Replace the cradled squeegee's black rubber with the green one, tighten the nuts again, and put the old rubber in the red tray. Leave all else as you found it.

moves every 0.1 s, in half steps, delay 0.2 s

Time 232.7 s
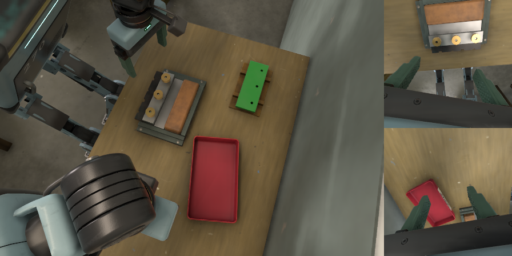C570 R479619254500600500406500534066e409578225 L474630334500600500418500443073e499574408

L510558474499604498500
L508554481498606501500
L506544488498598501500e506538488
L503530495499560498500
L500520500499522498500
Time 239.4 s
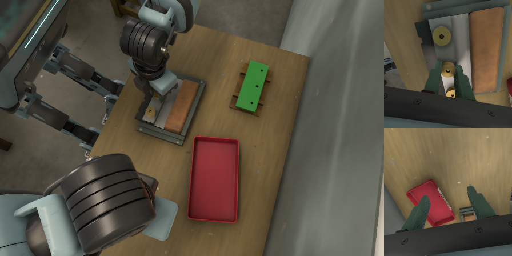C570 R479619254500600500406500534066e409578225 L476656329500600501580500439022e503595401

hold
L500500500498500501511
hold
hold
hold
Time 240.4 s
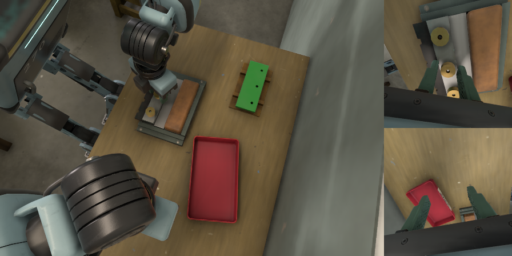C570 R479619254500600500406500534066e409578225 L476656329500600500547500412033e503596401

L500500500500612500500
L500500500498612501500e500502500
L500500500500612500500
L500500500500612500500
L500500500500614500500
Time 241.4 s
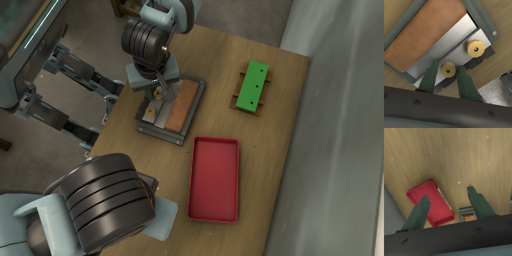C570 R479619254500600500406500534066e409578225 L476656329500600500400500505033e503599402

L502500499500614500500
L500500500499612498500
L500500500499612498500e500500500
Re500490503 L500500500500612500500
L502500499500612500500
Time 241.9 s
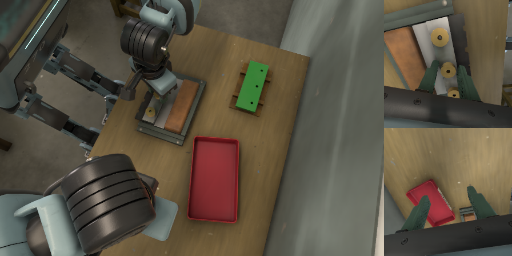C570 R479619254500600500406500534066e409578225 L476656329500600500456500590033e503600402

L500500500498612501500
L500500500498612501500e500502500
L500500500500612500500
L499500498499612498500
L500500497497612500500e500502500
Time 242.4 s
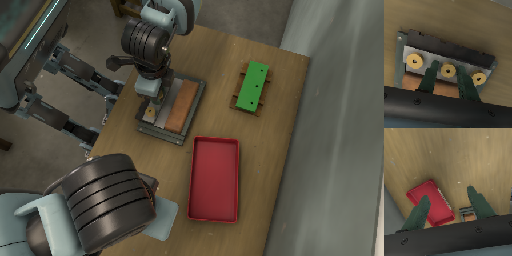C570 R479619254500600500406500534066e408577225 L476656329500600500547500588033e503600401

L500500500500612500500
L500500500500606500500
L499500498500566500500
L500500500500524500500
hold
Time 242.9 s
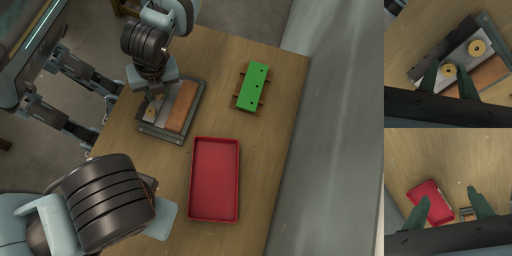C570 R479619254500600500406500534066e408577225 L476656329500600500599500515033e503601401

hold
L500500500500500500467
hold
hold
hold
L500500500500492500500
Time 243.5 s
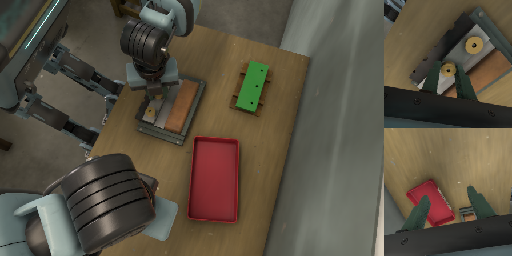C570 R479619254500600500406500534066e408577225 L476656329500600500599500515022e503601401

L500500500500452500500e501494504
L500500500500410500500
L500500500500392500500
L500500500500388500500e500498500
L500500500501388502500
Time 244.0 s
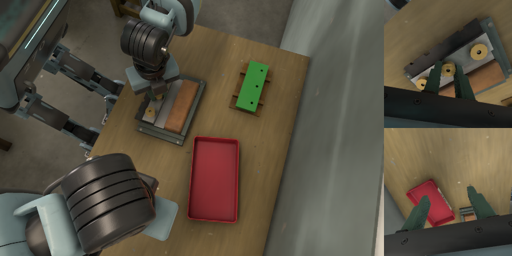C570 R479619254500600500406500534066e408577225 L476656329500600500582500557022e503601401

L500500500501388502500e500496500
L498500501501388502500
L498500501501386502500e499492498
L498500501501388502500
L498500501501388502500
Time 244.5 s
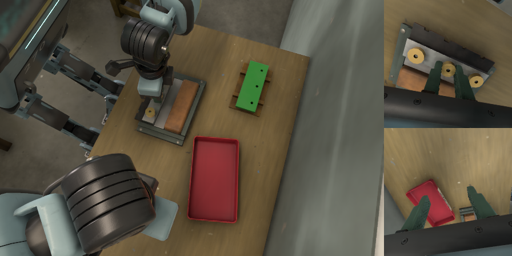C570 R479619254500600500406500534066e408577225 L476656329500600499481501598022e503600402

L498500501501388502500e500498500
L498500501501388502500
L500500500502388503500e500492500
L500500500502388503500
L500500500501388502500
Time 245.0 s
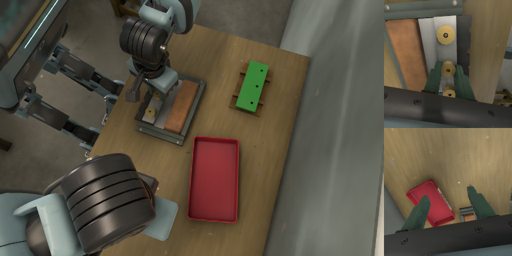C570 R479619254500600500406500534066e408577225 L476656329501600500409501542022e503598402

L498502501501388502500
L500500500500388503500e499494498
L500500500500386503500
L500500500500386503500
L499500498500388503500e500500500
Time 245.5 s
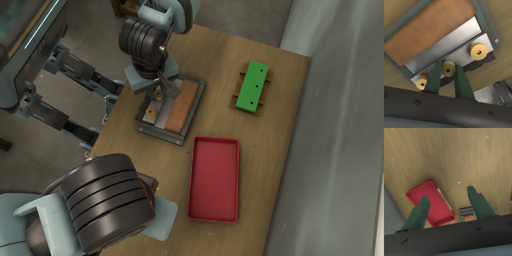C570 R479619254500600500406500534066e408577225 L476656329501600500426501433022e503597401

L499500498500388503500
L500500500500388503500e500492503
L500500500498386501500
L500500500498386501500
L500500500498388501500e501498504
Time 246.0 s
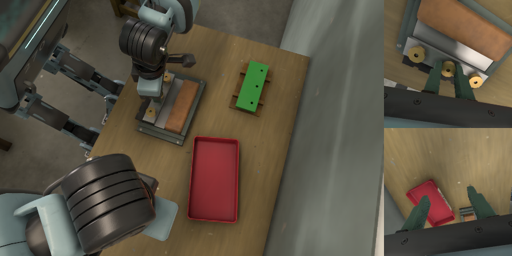C570 R479619254500600500406500534066e408577225 L476656329501600500522500402022e503595401

L500500500500396500500
L500500500500434500500
L500500503498476501500
hold
hold
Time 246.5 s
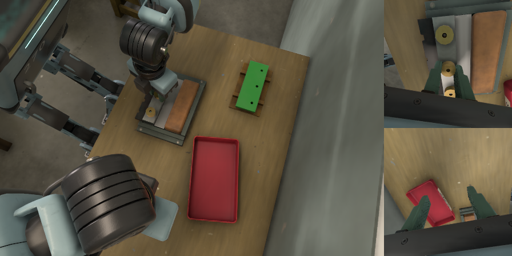C570 R479619254500600500406500534066e408577225 L476656329500600500581500441022e503595401

L500500503500502500511
hold
L500500500
hold
L499500498500508500500
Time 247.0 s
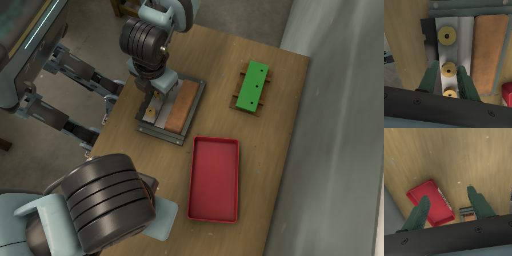C570 R479619254500600500406500534066e408577225 L476656329500600500581500441033e503595401

L500500500500548500500e500500500
L500500500498588501500
L500500500498608501500e500504500
L500500500500612500500
L500500500500614500500
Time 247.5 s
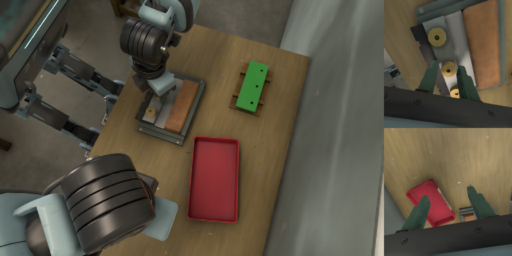C570 R479619254500600500406500534066e408577225 L476656329500600500547500412033e503596402

L500502500500614500500e501506502
L501500502499612498500
L500500500497612500500
L500500500498612501500e500504500
L500500500500612500500
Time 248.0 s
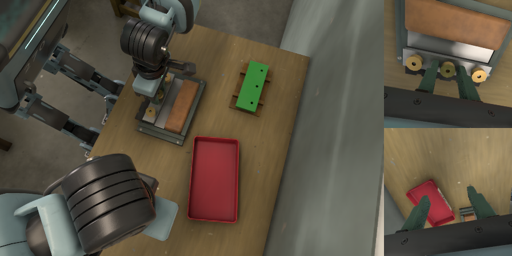C570 R479619254500600500406500534066e408577225 L476656329500600500446500416033e503598402

L500500500500612500500
L500500500500612500500e500502500
L501500502499612498500
L500500500499612498500
L500502500500612500500e501504502
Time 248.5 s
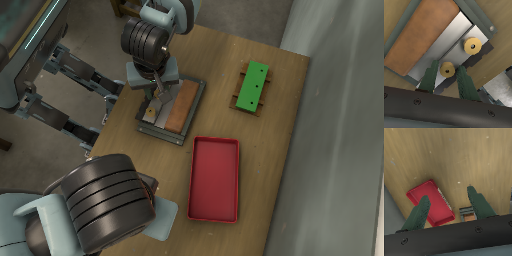C570 R479619254500600500406500534066e408577225 L476656329500600500400500505033e503599402

L502500499500614500500
L502500499500612500500
L500500500498612501500e500502500
L500500500498612501500
L502498499499612498500
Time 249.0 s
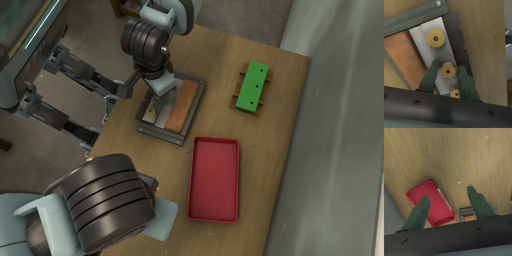C570 R479619254500600500406500534066e408577225 L476656329500600500455500590033e503600401

L500500497499614498500e500498500
L499500498500614500500
L500500500498612501500
L500500500498612501500e500504500
L500500500499612498500
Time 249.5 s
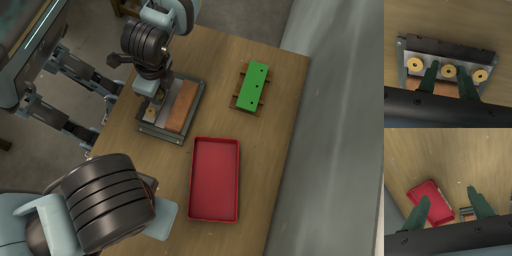C570 R479619254500600500406500534066e408577225 L476656329500600500556500583033e503601401

L499500498499606498500
L500500500500566500500
L500500500
L500500500500504500500
hold
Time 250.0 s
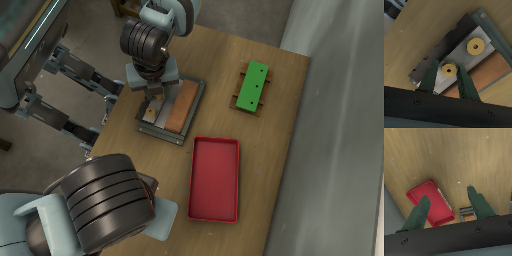C570 R479619254500600500406500534066e408577225 L476656329500600500599500515033e503601401

hold
L500500500500498500467
hold
hold
hold
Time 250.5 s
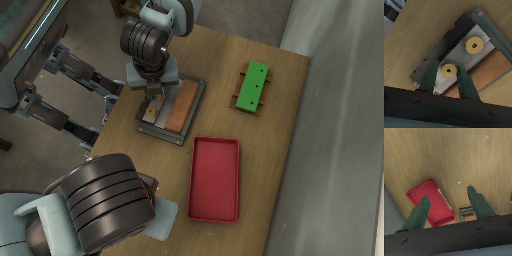C570 R479619254500600500406500534066e408577225 L476656329500600500599500515025e503602401

L500500500500492500500
L500500500500454500500e501492504
L500500500500412500500
L500500500500392500500
L500500500500388500500e500496500
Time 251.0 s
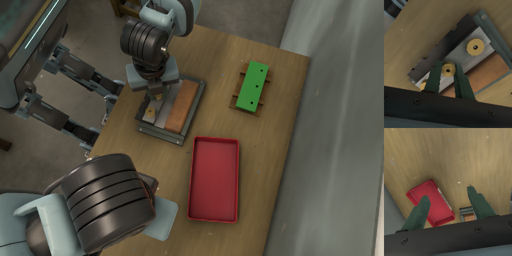C570 R479619254500600500406500534066e408577225 L476656329500600500592500538022e503601401

L501500502501388502500
L500500500501386502500
L500500500501388502500e500496500
L498500501501388502500
L498500501501388502500
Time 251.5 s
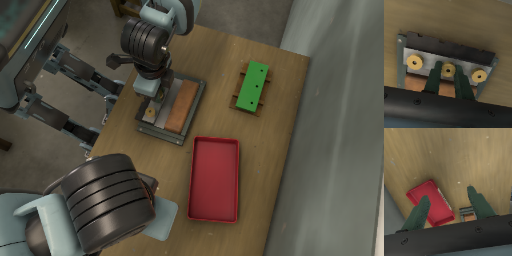C570 R479619254500600500406500534066e408577225 L476656329500600500512500599022e503600401

L498500501501386502500e500496500
L498500501501386502500
L498500501501388502500e500494500
L498500501501388502500
L500500500501388502500
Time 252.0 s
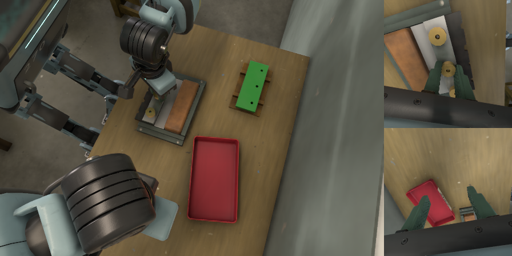C570 R479619254500600500406500534066e408577225 L476656329501600500420501559022e503599402

L500500500501388502500e500496500
L500500500500388503500
L500500500500388503500e499496498
L500500500500388503500
L500500500500388503500e499496498
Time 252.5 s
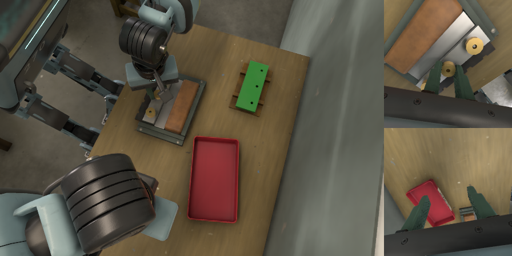C570 R479619254500600500406500534066e408577225 L476655329501600500409501459022e503598401

L500500500500386503500
L499500498500386503500e499494498
L499500498500388503500
L500500500498388501500
L500500500498388501500e500492503
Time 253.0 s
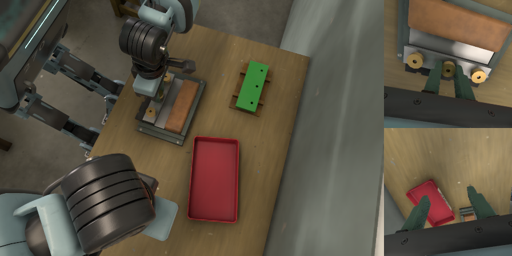C570 R479619254500600500406500534066e408577225 L476655329501600501490501400022e503596401

L500500500500388503500
L500500500501396502500
L500496500500434500500
L500494500500476500500
hold
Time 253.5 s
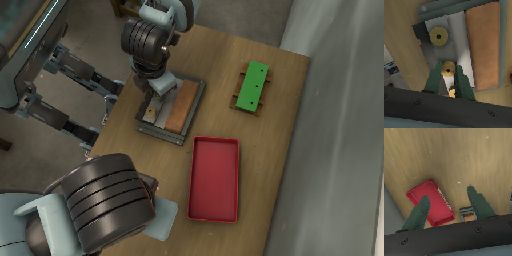C570 R479619254500600500406500534066e408577225 L476655329500600500578501437022e503595401

hold
hold
L500488500
L500474500
L500464500
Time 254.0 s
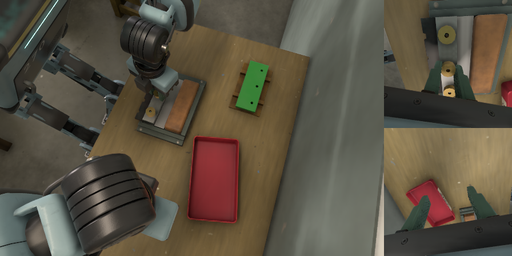C570 R479619254500600500406500534066e408577225 L476654329499600500581500441022e503594401

L500462500e497472500
L502470499
L502480499
L500490500
hold
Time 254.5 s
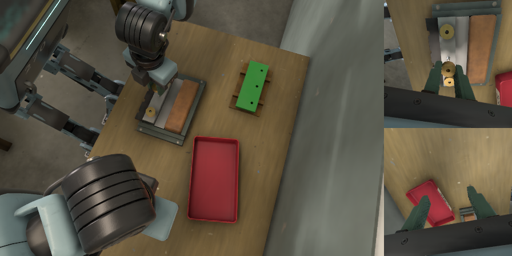C570 R479619254500600500406500534066e408578225 L476645329499600500581500441022e502589402

L500500500
hold
L501500502500508500500
L505502509499546498500
L510502515499586498500
L517504527500604500500e507512531
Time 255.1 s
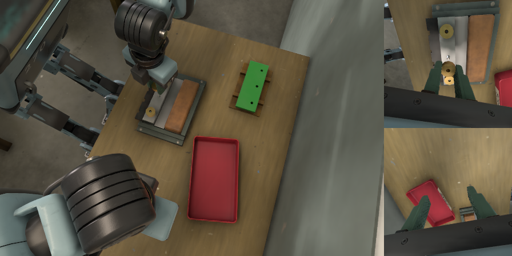C570 R479619254500600500406500534066e408578225 L476645329500600500577500436022e502590403

L521504539500606500500
L529506549500606500500
L531508555500604500500
L531508555500604500500e503516562
L531510555500604500500e500510564
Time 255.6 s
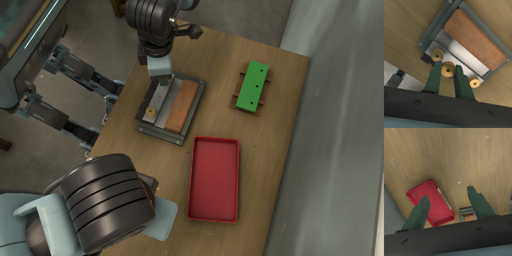C570 R479619254500600500406500534066e408577225 L483647340500600500481500402022e504595415

L531514552500604500500e498516558
L530522550500604500500e496520559
L526532546500604500500e495522548
L522542537499606498500e494524541
L513548523500610500500e497528528
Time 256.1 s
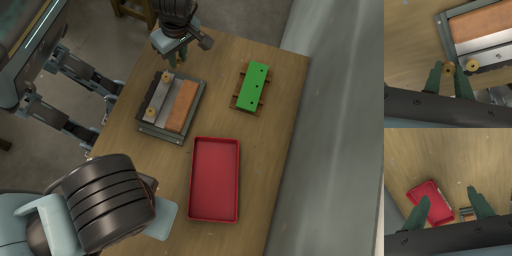C570 R479619254500600500406500534066e408577225 L491652354500600500408500460022e504599431

L506544511500608500500e497524510
L502540503500576500500e499518506
L500532500499532498500e500514503
L498524501
L500516500
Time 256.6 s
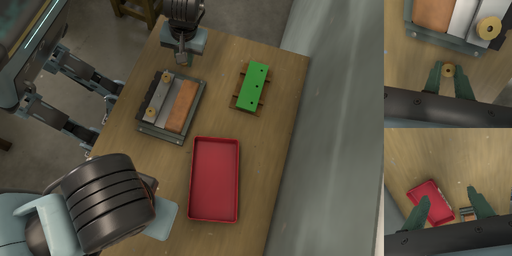C570 R479619254500600500406500534066e408577225 L493663357499600500406499533022e503605434

L500510500
hold
hold
L500504500501500502517
hold
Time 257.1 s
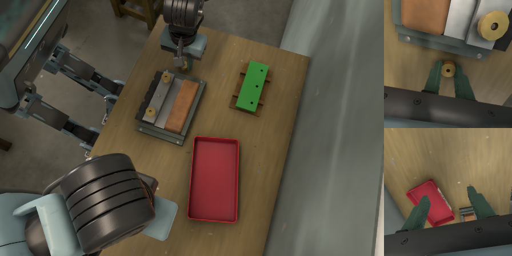C570 R479619254500600500406500534066e408577225 L493665358500600500406500534022e503606434

hold
hold
L500498500
L500492500
L500486500
L500478500
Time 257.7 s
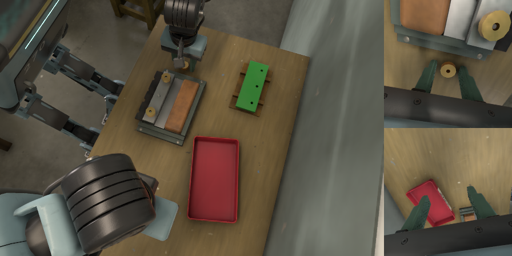C570 R479619254500600500406500534066e408577225 L493665358500600500406500534039e503606434

L500470500500514500500
L500462500499552498500
L498456497497588500500
L495454491500602500500e502476493
L490456485500604500500e503474478
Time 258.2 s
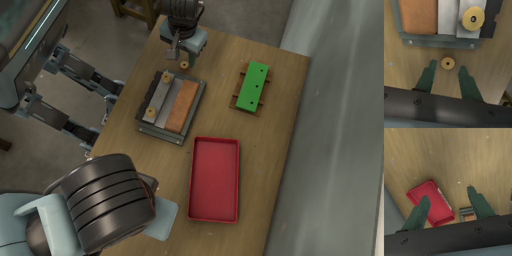C570 R479619254500600500406500534066e408577225 L492655357500600500431500572039e503602435

L482464474500604500500e505480471
L477476468500604500500e506488462
L472486461500604500500e506494457
L472496458498604501500
L473502460498604501500
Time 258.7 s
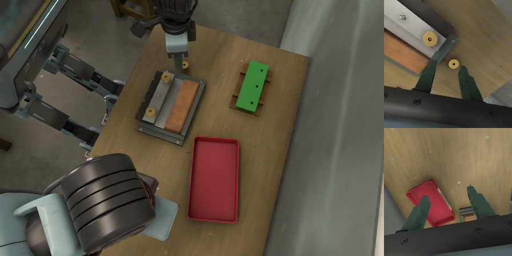C570 R479619254500600500406500534066e408577225 L487648350500600500512500599039e504598426

L475508466499604498500
L479512471499604498500e501506466
L481518477498604501500e500506474
L490524488498604501500
L496526495500592500500
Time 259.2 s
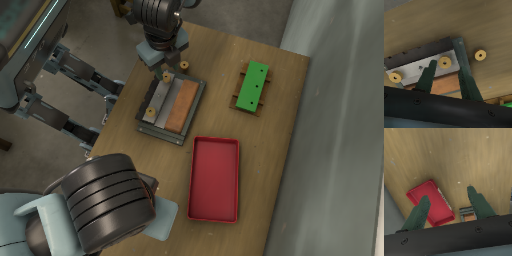C570 R479619254500600500406500534066e408577225 L481651341500600500593500536039e505600415

L500522500500552500500
L500516500
L500512500
L500508500
hold
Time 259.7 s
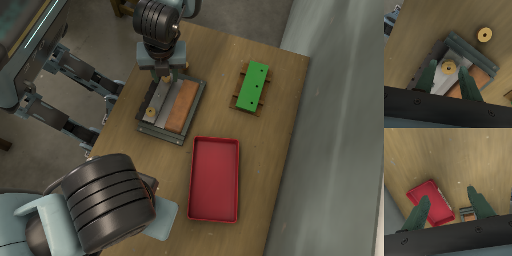C570 R479619254500600500406500534066e408577225 L481656341500600500600500504039e505604414

hold
L501500504
L502500506500500500461
hold
hold
